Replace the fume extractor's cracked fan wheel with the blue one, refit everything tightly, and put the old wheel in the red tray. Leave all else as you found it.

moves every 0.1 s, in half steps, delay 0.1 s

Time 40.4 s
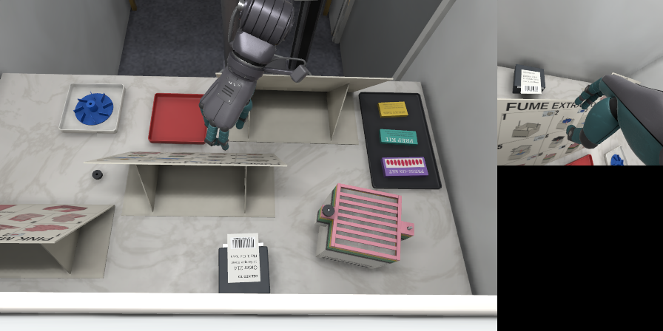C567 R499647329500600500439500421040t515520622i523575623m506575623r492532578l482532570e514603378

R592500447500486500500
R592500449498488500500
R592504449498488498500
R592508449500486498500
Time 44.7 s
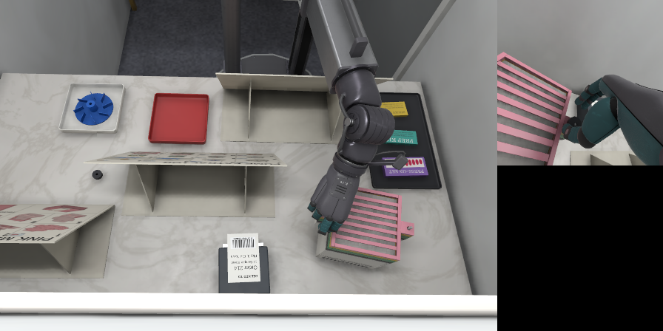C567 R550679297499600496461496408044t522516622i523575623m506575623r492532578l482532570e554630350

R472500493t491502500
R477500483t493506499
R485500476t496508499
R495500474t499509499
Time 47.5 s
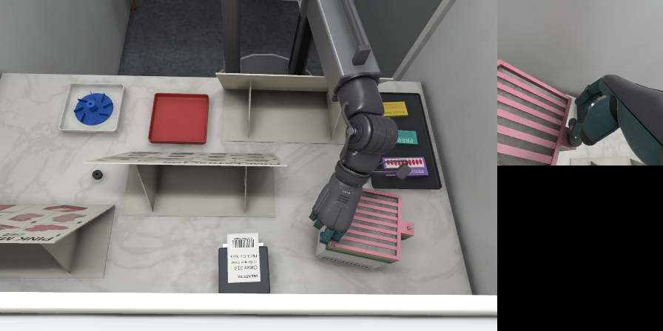C567 R551679292498600496461496408030t519530620i523575623m506575623r492532578l482532570e555630346

R491500524t499488502
R481500519t496490501
R474500511t493492501
R470500503t491495500
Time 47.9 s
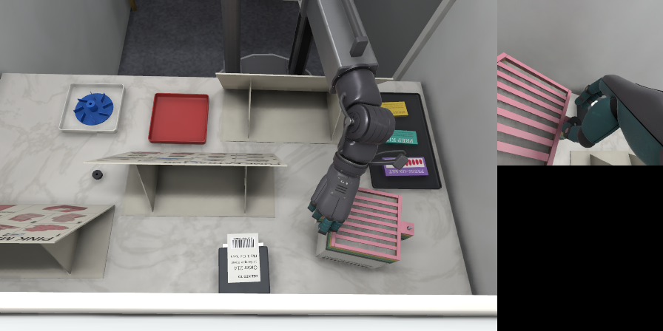C567 R550679297499600496461496408043t523517622i523575623m506575623r492532578l482532570e554630350

R472500491t491500500
R479500483t492505499
R487500478t496506499
R495500474t499508499
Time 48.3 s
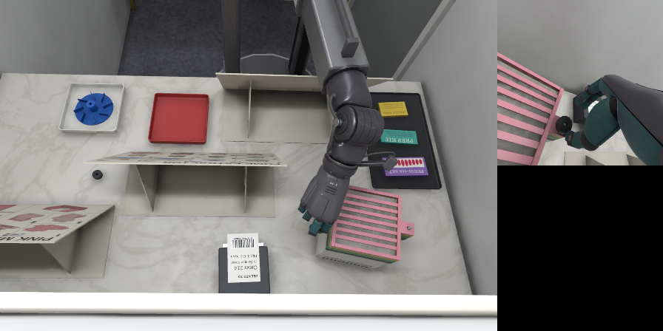C567 R545679295499600496461496408048t511512623i523575623m506575623r492532578l482532570e550630350

R505500474t502509499
R515500478t505509500
R522500485t508509500
R526500495t511505500
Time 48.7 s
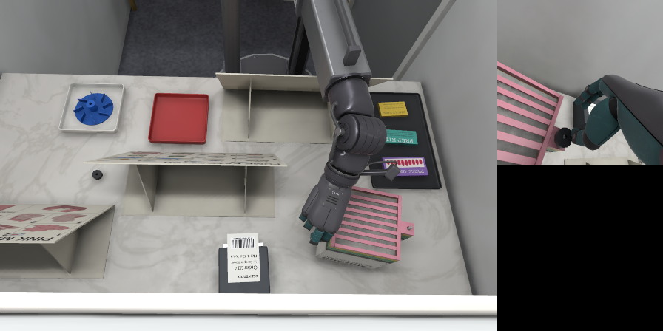C567 R546679291498600497461496408038t507522621i523575623m506575623r492532578l482532570e551630345

R526502505t511499501
R522502515t509495501
R511502522t505492502
R501500524t501491502
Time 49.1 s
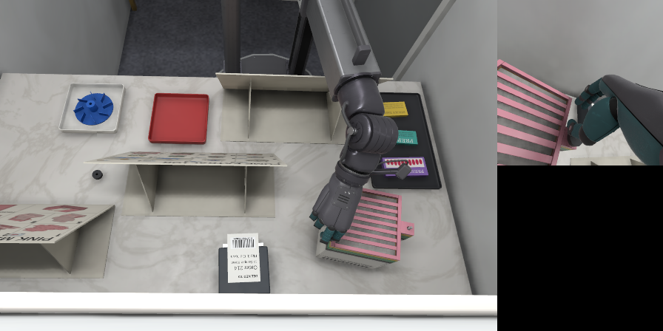C567 R551679292498600496461496408032t520528621i523575623m506575623r492532578l482532570e555630346

R491500522t498491502
R483500519t495492501
R486498512t493494500
Rt491497500
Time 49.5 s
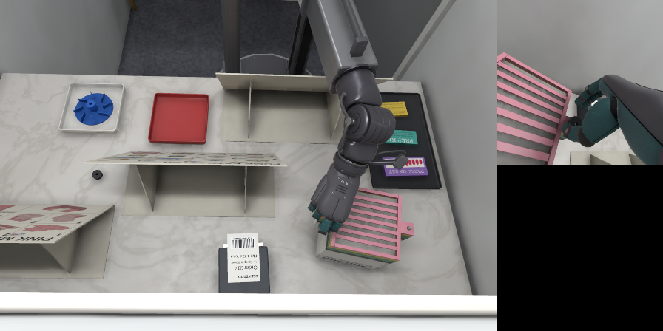C567 R550679297499600496461496408042t522517623i523575623m506575623r492532578l482532570e554630350

Rt492500499
Rt495502499
R496500500t497504499
R486500500t498505500
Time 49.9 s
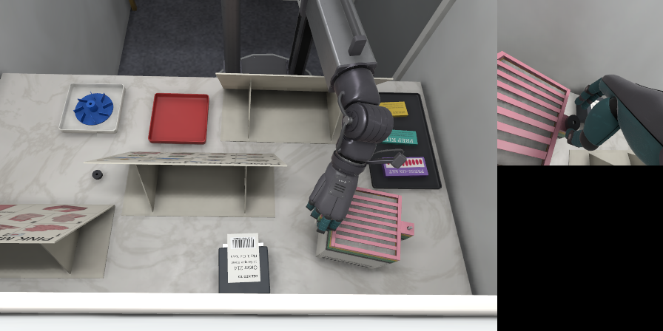C567 R549679297498600496461496408045t513515622i523575623m506575623r492532578l482532570e554630351

R476500499t499505500
R474500491t500507500
R479500483t501508499
R489500478
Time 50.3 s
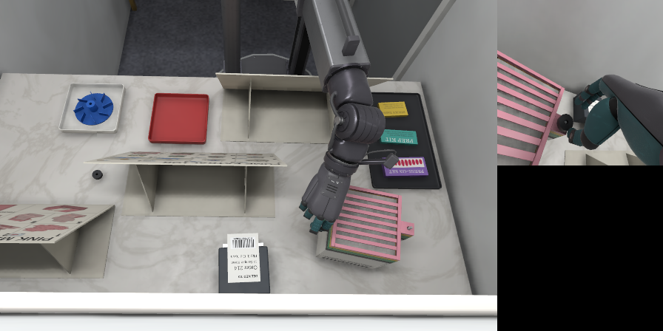C567 R546678297498600496461496408043t512517622i523575623m506575623r492532578l482532570e551630351

R497500474t503507499
R507500474t505506499
R515500480t504502500
R522502489t506500501
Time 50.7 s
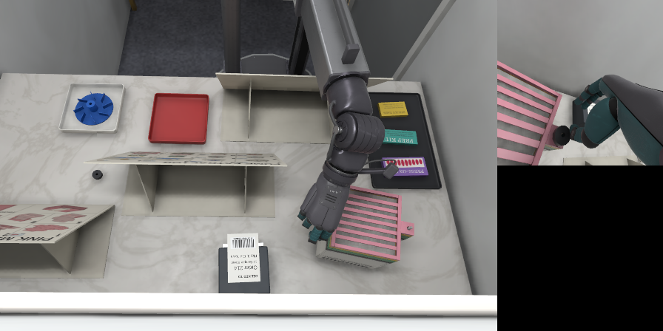C567 R545678292498600497461496408036t511524621i523575623m506575623r492532578l482532570e550630346

R526500497t507498501
R524500507t505495501
R517502517t503493501
R509502522t501490502
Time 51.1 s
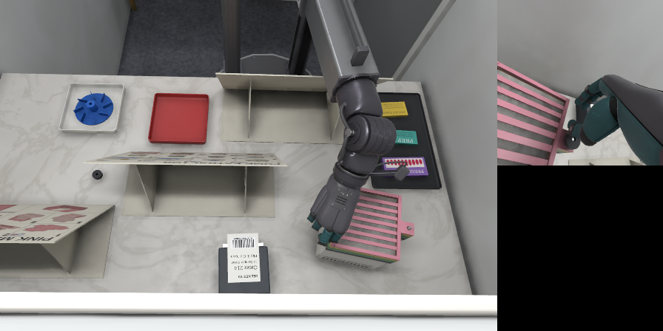C567 R550678291498600496461496408031t518529620i523575623m506575623r492532578l482532570e554630345

R501500526t499487502
R491500526t496486502
R481502521t493487502
R474502513t491491501
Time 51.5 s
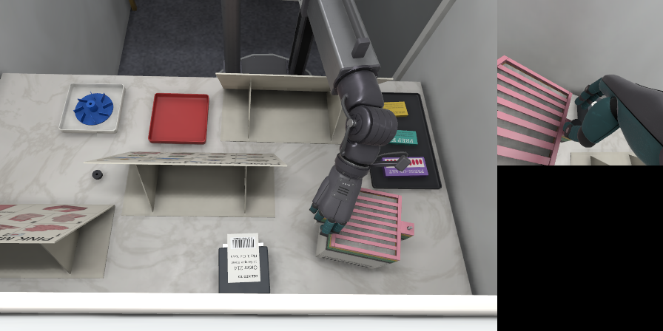C567 R551678296499600496461496408041t522519622i523575623m506575623r492532578l482532570e555630349

R470500503t491497500
R476500493t494501500
R480500485t499505499
R487500478t502507499
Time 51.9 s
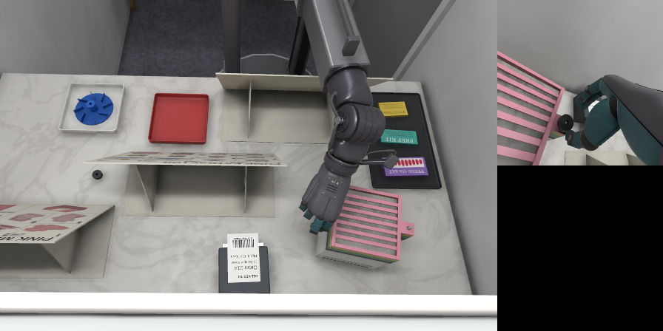C567 R545679296499600496461496408047t512513623i523575623m506575623r492532578l482532570e551630351

R497500474t504508499
R507500476t505507499
R517500481t507508500
R522500487t508506500
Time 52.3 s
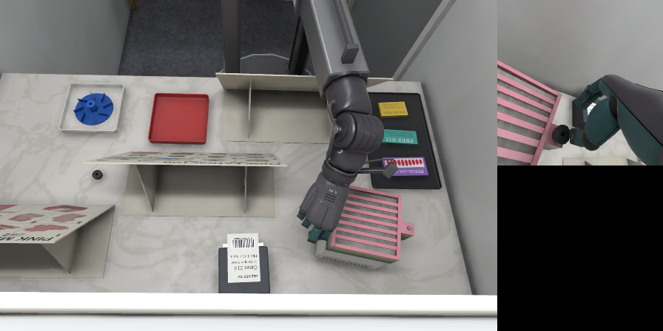C567 R545678292498600497461496408040t509520621i523575623m506575623r492532578l482532570e550630346

R526500497t509502501
R526500507t508497501
R522502515t505494501
R511502522t501493501
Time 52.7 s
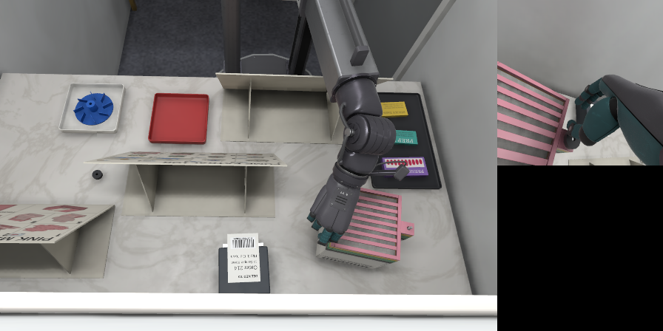C567 R550678291498600496461496408033t519527621i523575623m506575623r492532578l482532570e554630345

R501500526t499492501
R489500524t496493501
R481500519t494492501
R474500511t492494501
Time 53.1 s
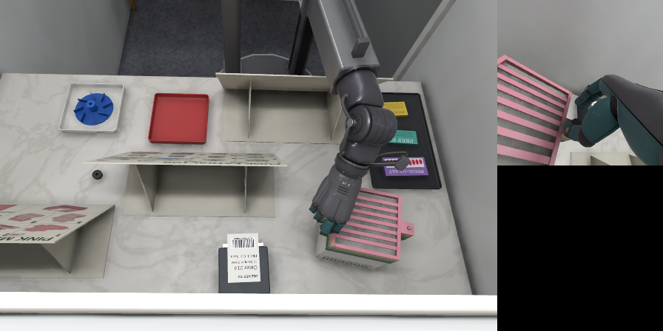C567 R551678296499600496461496408040t523520622i523575623m506575623r492532578l482532570e555630350

R470500501t491498500
R472500491t492502500
R479500483t493506499
R487500478t496507499
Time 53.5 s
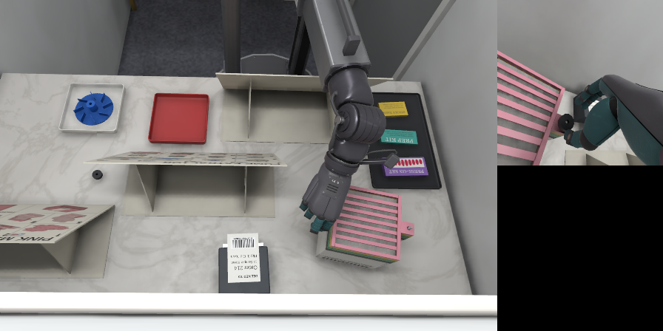C567 R546678297499600496461496408048t513512623i523575623m506575623r492532578l482532570e551630351

R495500474t499508499
R505500474t502507500
R515500478t505507500
R520500489t506503500
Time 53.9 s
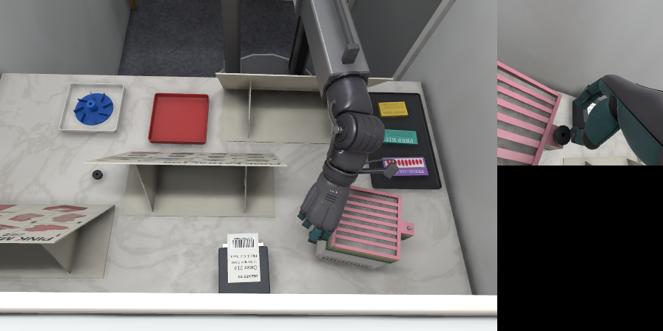C567 R545678292498600497461496408039t508521621i523575623m506575623r492532578l482532570e550630346

R524500497t508501500
R524500507t508497501
R521502517t508493502
R513502522t506490502
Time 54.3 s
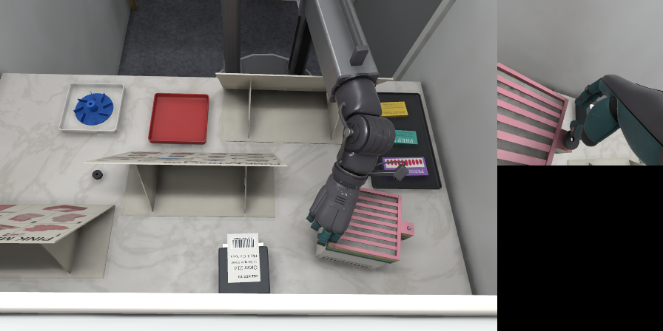C567 R550678291498600496461496408030t515530620i523575623m506575623r492532578l482532570e554629345

R503502526t503486503
R491500526t498485502
R481500523t495486502
R474500513t492490501
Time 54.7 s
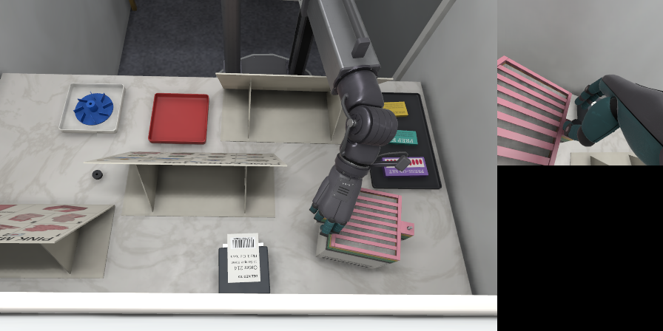C567 R551678296499600496461496408040t523520622i523575623m506575623r492532578l482532570e555630349

R472500503t491496500
R476500493t494501500
R480500485t495504499
R487500478t498505500
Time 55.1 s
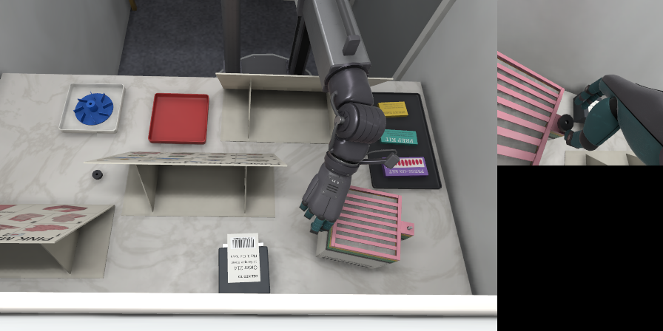C567 R545678296499600496461496408048t514512623i523575623m506575623r492532578l482532570e551630351

R495500474t500507499
R505500476t503507500
R515500480t505508499
R522500487t508508500
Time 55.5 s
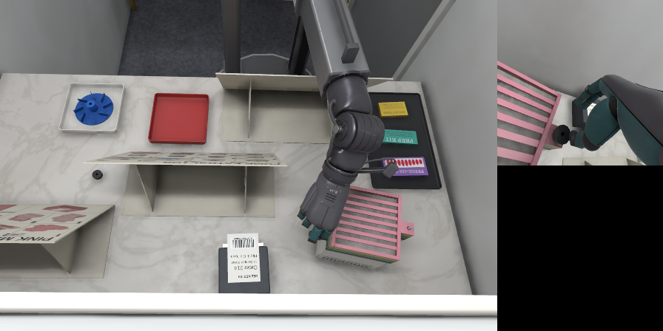C567 R545678292498600497461496408044t507516622i523575623m506575623r492532578l482532570e550630346

R528502495t510505500
R526502507t509499501
R519502517t506495501
R511500522t502493501
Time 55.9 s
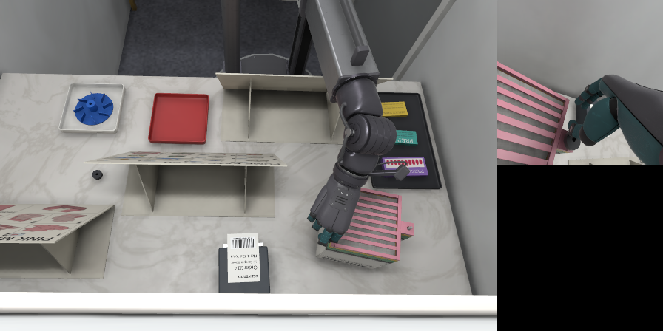C567 R550678291498600496461496408032t518528621i523575623m506575623r492532578l482532570e554629345

R501500526t499492501
R489500524t497493501
R483500521t495495501
R491504522504500498500t494497501
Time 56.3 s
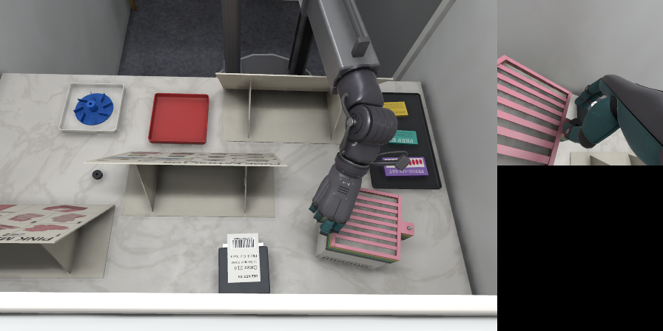C567 R550678297499600496461496408042t521518622i523575623m506575623r492532578l482532570e555630350

R501506522508508496500t494501500
R506504514506544496500t497502500
R502500504502576498500t499503499
R500500498500558502500
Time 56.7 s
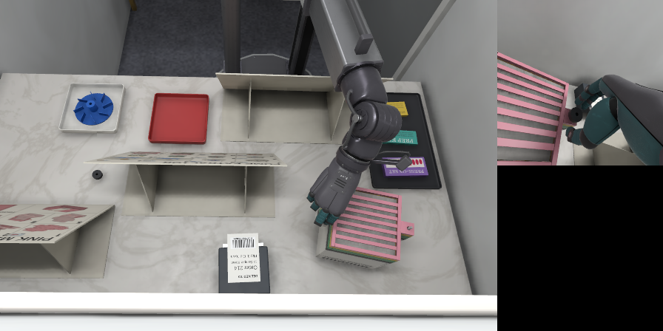C567 R550679301501600500442500418042t514518622i523575623m506575623r492532578l482533570e557629351

R500500498500524502500
hold
hold
hold
hold
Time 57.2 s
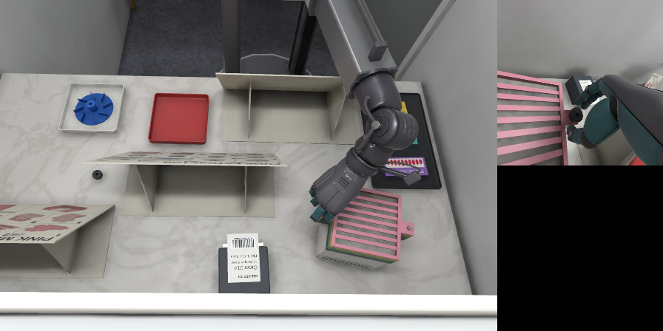C567 R551679301500600500428500430040t515520622i523575623m506575623r492532578l482533570e563629347

Rt500503500i500498500m500497500
Rt500504500i500497500m500496500
Ri500497500
Rt500504500i500497500m500496500
Rt500504500i500497500m500496500
Ri500497500m500496500
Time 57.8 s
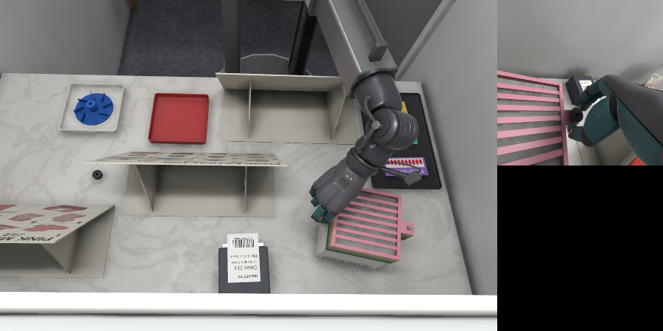C567 R551679300500600500428500430031t515524622i523571623m506571622r492532578l482533570e563629347

Rt500504500i500497500m500496500
Rt500504500i500497500m500496500
Rt500504500i500497500m500496500
Rt500504500i500497500m500496500
Rt500499500i500497500m500501500
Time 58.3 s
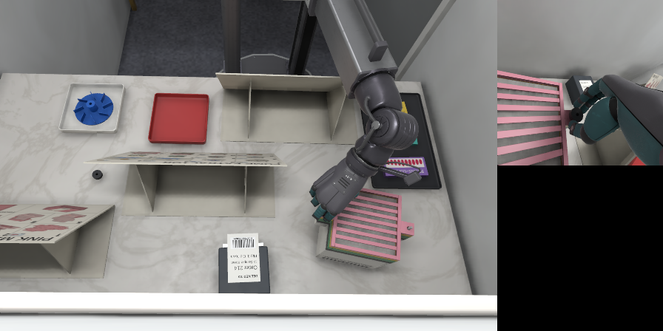C567 R551679301500600500428500430022t515529622i523566623m506565623r492532578l482533570e563629347

Ri500497500
Rt500502499i501500500m500499499
Rt501509498i500499500m500495499r500499499l501500499
Rt501513496i499497499m500493498r500499496l501499496
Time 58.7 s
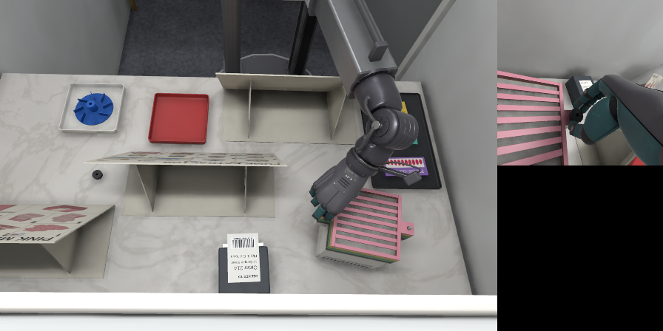C567 R551679300500600500428500430022t515528622i524565623m506566623r492532578l482532570e563629347

Rt501507498i499498499m500496499l502499496
R498500500500476500500t500508498i499497499m500495498r500499496l502499496
R498500500500434500500t500509498i500496499m500494498r500499496l502500496
R496500500502404500500t500511497m500493498r500499496l501499496
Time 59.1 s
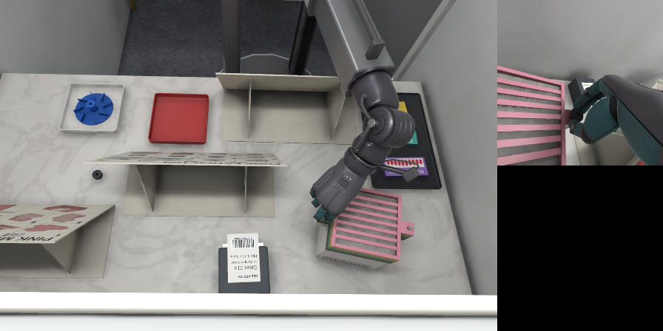C567 R551679301500600500438500421020t515530622i523565622m506565623r492530574l483531566e562629348

R496500500500394498500t501512496i500495499r500499496l501499496
R496498498498418498500t501514495i499495499m500492497r500499496l501499496
R496496498498458498500i499494499m500491497r500499496
R498496498r500499496l500500497
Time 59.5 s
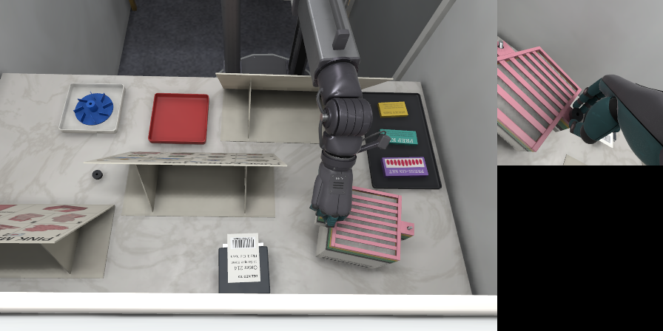C567 R551679301499600500498500400019t515531622i524564622m506565623r492529570l484530561e546629353

R498496500r500499496
R498498500i499495499r500500496
Rl500501499
hold
R498496498r499500497
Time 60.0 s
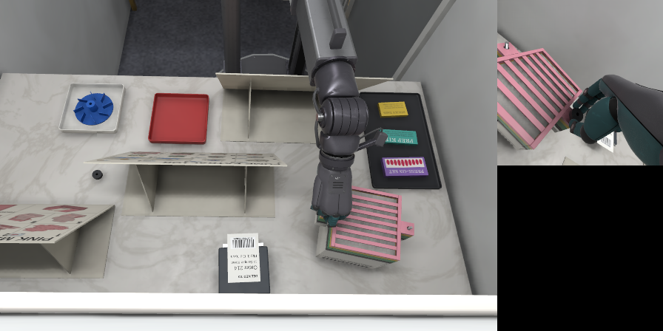C567 R551678301500600500500500400019t515531621i524564623m507565623r492528566l483530558e544629353

R498488500
R498482500
R500480500
R500484498
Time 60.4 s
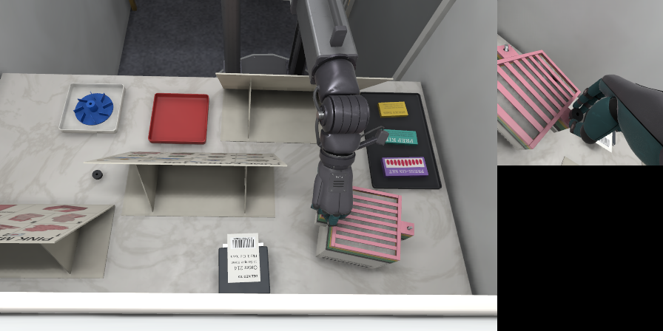C567 R550676301500600500500500400019t515531621i524564623m507565623r492528564l483531557e544627353

hold
hold
hold
R496466500
